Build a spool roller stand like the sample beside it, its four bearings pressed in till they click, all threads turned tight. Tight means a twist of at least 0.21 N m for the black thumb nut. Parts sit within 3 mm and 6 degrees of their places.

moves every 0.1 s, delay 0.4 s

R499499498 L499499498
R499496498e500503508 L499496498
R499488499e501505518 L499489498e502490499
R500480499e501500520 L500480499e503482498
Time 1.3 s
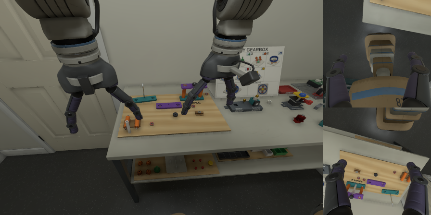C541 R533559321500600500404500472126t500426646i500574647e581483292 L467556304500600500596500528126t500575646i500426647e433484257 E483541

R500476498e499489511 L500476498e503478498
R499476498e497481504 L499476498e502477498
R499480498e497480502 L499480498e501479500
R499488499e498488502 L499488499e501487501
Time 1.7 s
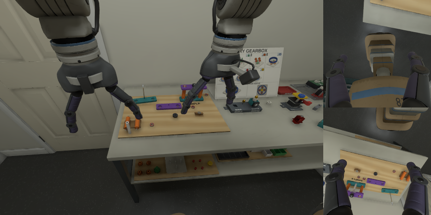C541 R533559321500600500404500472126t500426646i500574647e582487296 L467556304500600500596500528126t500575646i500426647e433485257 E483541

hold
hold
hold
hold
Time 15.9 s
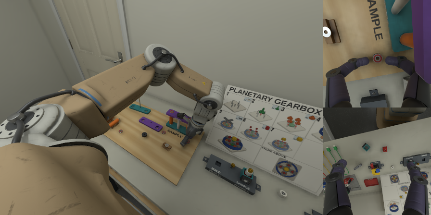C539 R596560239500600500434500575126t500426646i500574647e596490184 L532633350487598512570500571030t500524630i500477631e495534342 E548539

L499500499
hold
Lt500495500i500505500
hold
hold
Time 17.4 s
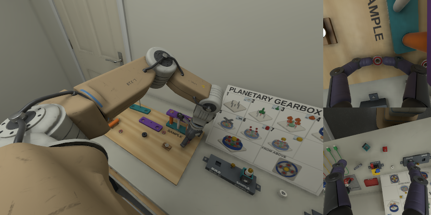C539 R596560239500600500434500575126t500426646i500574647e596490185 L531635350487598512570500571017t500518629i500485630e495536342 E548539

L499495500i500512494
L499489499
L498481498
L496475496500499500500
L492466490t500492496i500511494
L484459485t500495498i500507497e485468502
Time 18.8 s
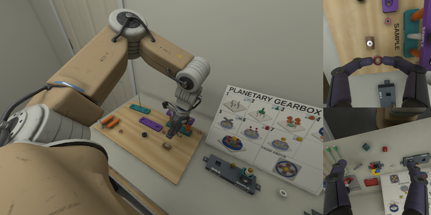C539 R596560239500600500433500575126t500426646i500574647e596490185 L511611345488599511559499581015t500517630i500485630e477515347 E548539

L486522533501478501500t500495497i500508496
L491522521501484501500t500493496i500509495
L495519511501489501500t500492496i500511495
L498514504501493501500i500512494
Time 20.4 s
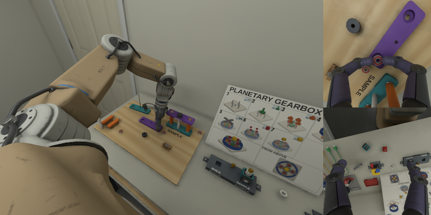C539 R596560239500600500434500575126t500426646i500574647e596490184 L493628372483599499495500600016t500517630i500485631e462530355 E548539

L500503499500500501500
L500507499
L500508499
L500505499501501500500t500497498i500505498
L500502498t500499499i500502499
Lt500501500i500499500
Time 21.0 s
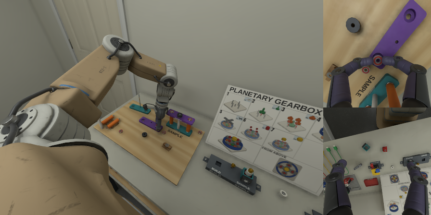C539 R596560239500600500434500575126t500426646i500574647e597490184 L493630372483598499495500600016t500517630i500485631e463530355 E548539

Lt500503500i500496500
Lt500505500i500494500
Lt500504500i500494500
Lt500502500
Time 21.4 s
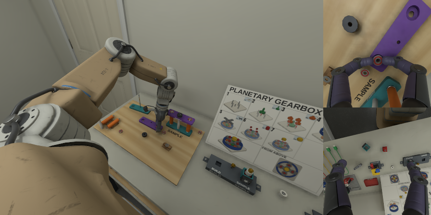C539 R596560239500600500434500575126t500426646i500574647e597490184 L493632372482598499495500600016t500518630i500485631e464532355 E548539

hold
hold
L499495499
L499493499
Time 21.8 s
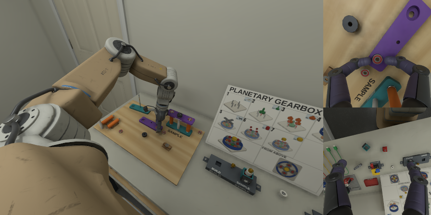C539 R596560239500600500434500575126t500426646i500574647e597490184 L493632372482598499495500600026t500522630i500480631e464532355 E548539

L500493499
hold
L501497500
hold
hold
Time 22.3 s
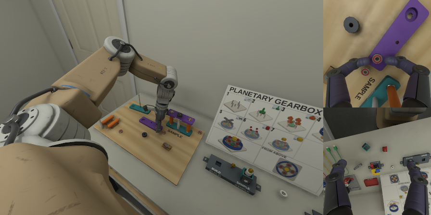C539 R596560239500600500434500575126t500426646i500574647e597490184 L493631372482598500495500600028t500523630i500478631e464532355 E548539

L499499498
Lt500493500i500505500
hold
Li500505500
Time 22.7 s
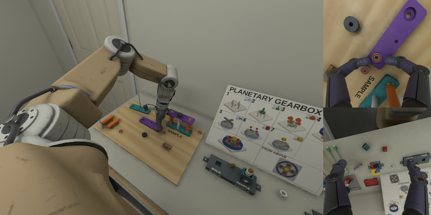C539 R596560239500600500434500575126t500426646i500574647e596490184 L493630372482598499495500600028t500523630i500478631e464531355 E548539

Lt500497500i500505500
Li500505500
Lt500498500i500505500
Lt500497500i500505500
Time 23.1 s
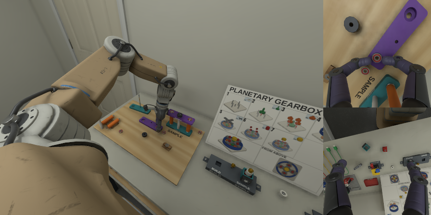C539 R596560239500600500434500575126t500426646i500574647e597490184 L493630372482598499495500600018t500517630i500482631e464531355 E548539

Lt500496500i500505500
Lt500496500i500505500
Lt500496500i500505500
Lt500496500i500505500
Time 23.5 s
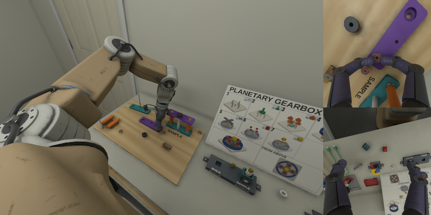C539 R596560239500600500434500575126t500426646i500574647e597490184 L493630372482598499495500600010t500514630i500488631e464531355 E548539

Lt500496500
Lt500500499i500502499
L499502499t500498498i500505497
L499506498
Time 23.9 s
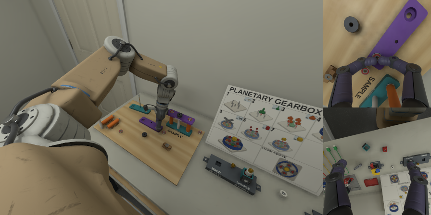C539 R596560239500600500434500575126t500426646i500574647e597490184 L493630372482598499495500600000t500509631i500493631e464531355 E548539

L499509498e502513501
L499511498
L498513498499500500500t500489494i500516490
L498515499t500481487i500527478
L498514499t500477483i500532471
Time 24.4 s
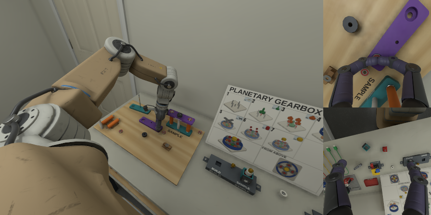C539 R596560239500600500434500575126t500426646i500574647e597490184 L493632372482598500495500600000t500508630i500495631e464532355 E548539

Lt500478485i500532473
hold
hold
L499502499
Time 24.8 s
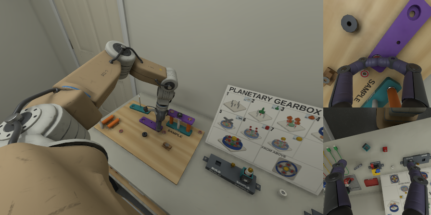C538 R596560239500600500434500575126t500426646i500574647e597490186 L493633373483599499495500600000t500507626i500496626e464535356 E548539

L499492499t500485491i500524483
L499487496501503500500t500503500i500501497
L498483491502508500500t500515502i500483501
L498485485504518501500t500517503i500481502
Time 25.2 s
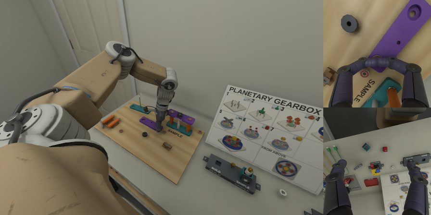C538 R596560240500600500434500575126t500426646i500574647e597490186 L494633373483599499495500600000t500507626i500496626e464535356 E548539

L498490480505527502500
L498493478506531503500t500505500
L499494478507531504500
L502495479507531505500
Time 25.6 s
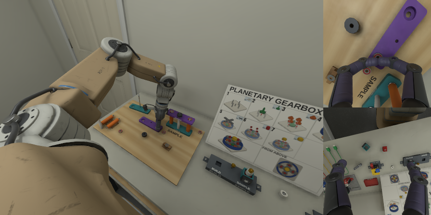C539 R596560239500600499434500575126t500426646i500574647e596489184 L493629370483599501501499600001t500511628i500494627e461531355 E548539

L505495482506532506500i500499500
L510495493506531508500
L513497504507530509500
L514499510507530510500
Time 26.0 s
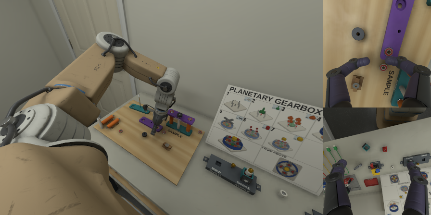C539 R596560239500600500434500575126t500426646i500574647e596489184 L493626363483597517542491590029t500524630i500478630e461528355 E548539

L514500511507528511500
L511503510506523510500
L508505507504517507500
L504503503502509504500
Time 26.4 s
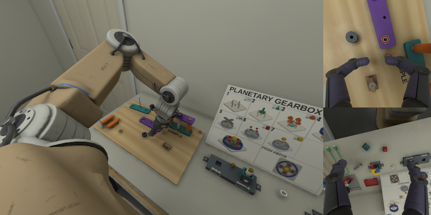C539 R596560239500600500434500575126t500426646i500574647e596490185 L496624361485593534579491560030t500524630i500477630e470527353 E548539

hold
hold
hold
hold
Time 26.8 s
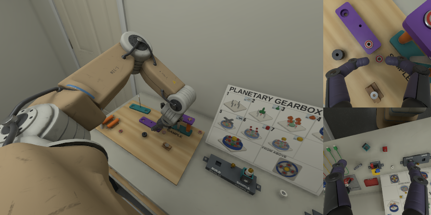C539 R596560239500600500434500575126t500426646i500574647e596490184 L501626365486587547596499529030t500524630i500477630e478528350 E548539

hold
L499499500
hold
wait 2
L500506499501500499500
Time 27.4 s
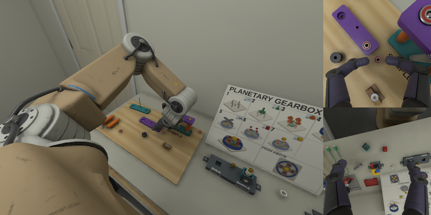C539 R596560239500600500434500575126t500426646i500574647e596490184 L502626366486587548596501527030t500524630i500477630e479529350 E548539

L500514499
L500515499
L500511499
L499508499
L499506499
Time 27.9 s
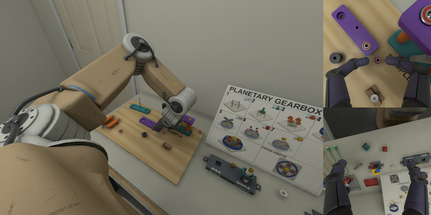C539 R596560239500600500434500575126t500426646i500574647e596490184 L502627366487587548596500527030t500524630i500477630e479530350 E548539

L499503499
hold
hold
Lt500495500i500505500
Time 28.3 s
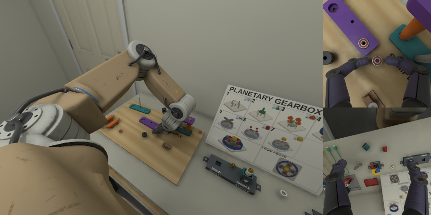C539 R596560239500600500434500575126t500426646i500574647e596490184 L502633366487587548596500527030t500524630i500477630e481534350 E548539

hold
hold
Lt500497500i500505500
Li500504500
Lt500498500i500505500
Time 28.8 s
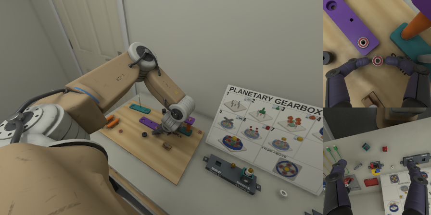C539 R596560239500600500434500575126t500426646i500574647e596490184 L502634366487587548596500527028t500522630i500478630e481535350 E548539

Lt500500499i500502499
Lt500497497i500507496
Lt500496497i500508495
Lt500495498i500508497
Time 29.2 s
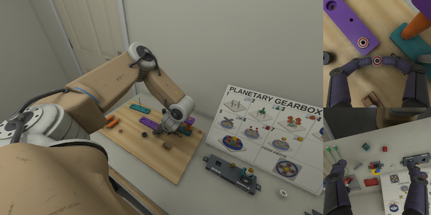C539 R596560239500600500434500575126t500426646i500574647e596490184 L502634366487587548596500527018t500518630i500483630e481535350 E548539

hold
Lt500494498i500508497
Lt500496499i500505498
hold
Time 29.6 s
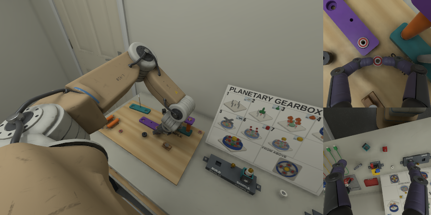C539 R596560239500600500434500575126t500426646i500574647e596490184 L502634366487587548596499527016t500518629i500485630e481535350 E548539

Li500506497
L500497499t500495498i500508496
L500492499t500494497i500509495
L497488502t500495498i500508496
L491485506t500497498i500505497
L480486510500501500500
L464489513e464490509
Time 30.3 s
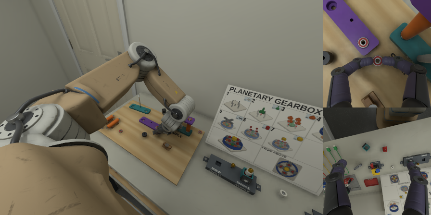C539 R596560239500600500434500575126t500426646i500574647e596490185 L502634366487587548596499527015t500517630i500485630e481535350 E548539

L452492516500501501500i500505498
L445493519500501501500
L453494528500502500500e429508503
L469495541e438518499
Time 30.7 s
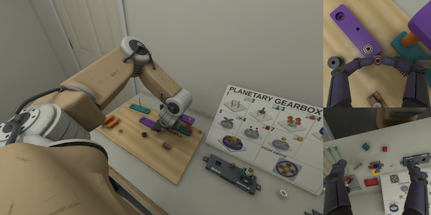C539 R596560239500600500434500575126t500426646i500574647e596490184 L498629369487587548596499526015t500517630i500485630e474531352 E548539

L485496551501501501500t500495498i500507497e461521497
L498496555501501501500i500508497e487517500
L505498548t500494497i500509495e503511501
L504499539501502500500t500493497i500511495
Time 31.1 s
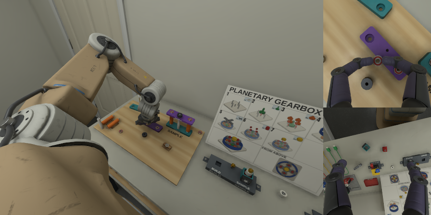C539 R596560239500600500433500575126t500426646i500574647e597490184 L478626378488587548597500524016t500517630i500485630e449530355 E548539

L501501527t500492496i500512494
L498503518t500491495i500513493e503507500
L498503510t500492496i500511494e501509501
Lt500495497i500507496e501505501
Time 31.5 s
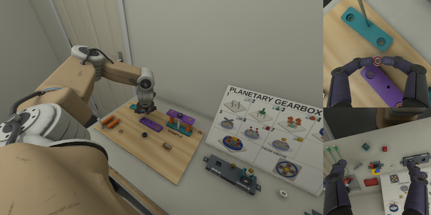C539 R596560239500600500434500575126t500426646i500574647e597490184 L475626400488587548597501523015t500517630i500485630e439537355 E548539

Lt500496498i500506497
L500498498
hold
hold
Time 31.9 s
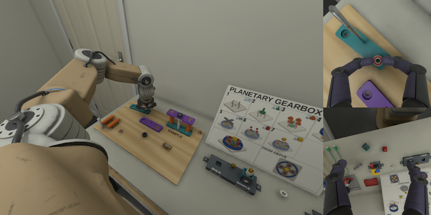C539 R596560239500600500434500575126t500426646i500574647e597490184 L475628409489587549598500522015t500517630i500485631e440540355 E548539

hold
L501498498
hold
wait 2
L499503498
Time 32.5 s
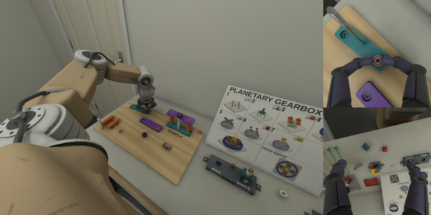C539 R596560239500600500434500575126t500426646i500574647e597490184 L475628409489586549598500522015t500517630i500485631e440540355 E548539

L499508498
L499508498
L500505499t500497498i500505498
Lt500499499i500502499
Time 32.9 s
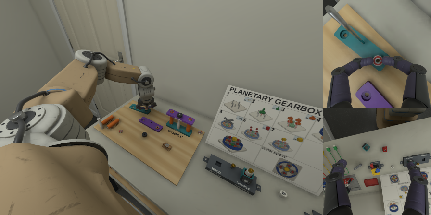C539 R596560239500600500434500575126t500426646i500574647e597490184 L475628409489586549598500522015t500517630i500485631e440540355 E548539

L500499499t500501500i500499500
Lt500503500i500497500
Lt500506500i500494500
Lt500504500i500494500
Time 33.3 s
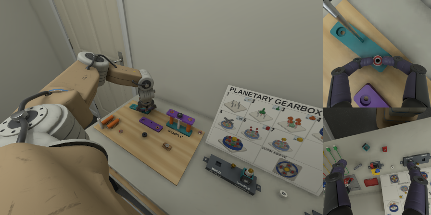C539 R596560239500600500434500575126t500426646i500574647e597490184 L475632409489586549598500522015t500517630i500485631e441542355 E548539

hold
L500498498
hold
hold
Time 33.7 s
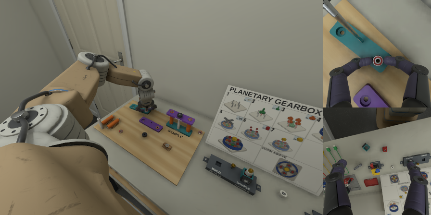C539 R596560239500600500434500575126t500426646i500574647e597490184 L475632409489586549598500522023t500522630i500482631e441542355 E548539

hold
L500496499
L500493499
hold
L500496498499500500500
hold
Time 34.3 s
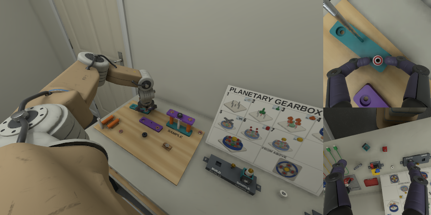C539 R596560239500600500434500575126t500426646i500574647e597490184 L475632409489586549598500522027t500522630i500479631e441542355 E548539

hold
L500498499
hold
Lt500493500i500505500
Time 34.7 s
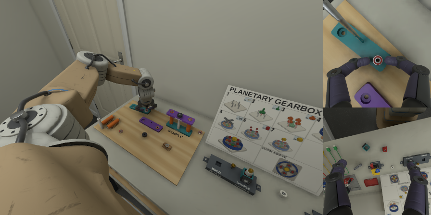C539 R596560239500600500434500575126t500426646i500574647e597490184 L475630409489587548598500522027t500522630i500479631e441541355 E548539

hold
Li500505500
Lt500497500i500505500
Li500505500
Lt500498500i500505500
Lt500497500i500505500
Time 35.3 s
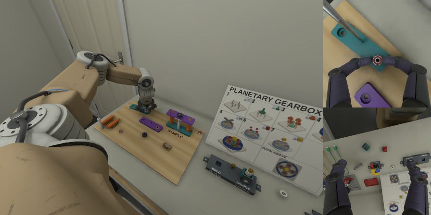C539 R596560239500600500434500575126t500426646i500574647e597490184 L475630409489587548598500522019t500517630i500482631e441541355 E548539

Lt500496500i500505500
Lt500496500i500505500
Lt500496500i500505500
Lt500496500i500504500
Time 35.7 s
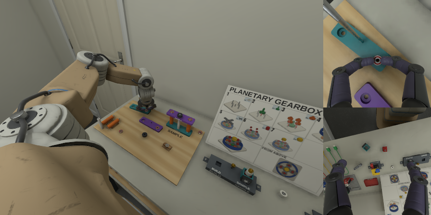C539 R596560239500600500434500575126t500426646i500574647e597490184 L475630409489587548598500522010t500514630i500487631e441541355 E548539

Lt500496500
Lt500498498i500504497
L500501499501500500500t500495496i500510494
L500505500t500498498i500505497
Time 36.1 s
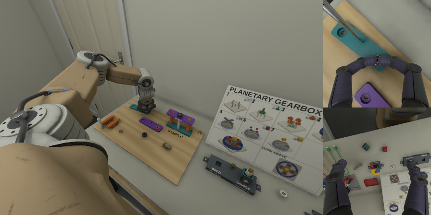C539 R596560239500600500434500575126t500426646i500574647e597490184 L475630409489587548598500522000t500510630i500493631e441541355 E548539

L499508500i500504499
L499510501t500495497i500509495
L499512501t500486491i500523484
L498514501t500479483i500532471
L498513501t500478483i500533470
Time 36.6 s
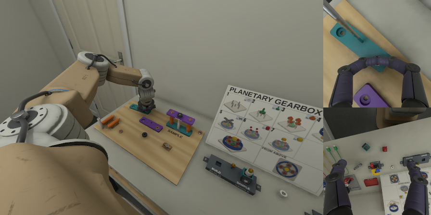C539 R596560239500600500434500575126t500426646i500574647e597490184 L475631409489586549598500522000t500507629i500495630e441542355 E548539

L498513500i500533471
hold
Lt500479484
L497511500500500500500
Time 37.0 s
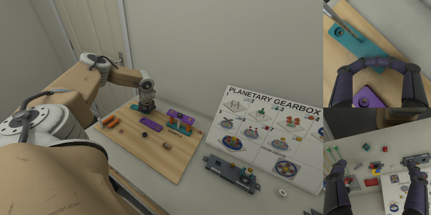C538 R596561239500600500434500575126t500426646i500574647e597490186 L475633411489586550598500522000t500506627i500495627e442543357 E548539

L498503499
L498493497t500480485i500533472
L499485497499500499500t500487490i500523482
L502479496497500498500t500503499i500501496
L511475491486500497500t500516502i500483501
